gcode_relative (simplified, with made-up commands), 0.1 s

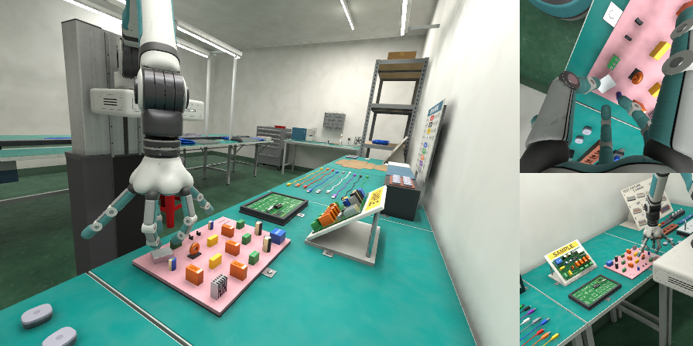R 508 -255 54, 0 0 -100, 93 -37 0, 40, tips 0 -28 146, 113 -36 129, 16 23 146, -17 22 146, -111 -36 131. Base. Camera 850 -522 275, -47 86 -22, 86 50 9

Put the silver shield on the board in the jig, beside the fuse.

G91 G1 X-0.8 Y0.3 Z-5.6 A0.0 B0.0 C0.0 S40.2
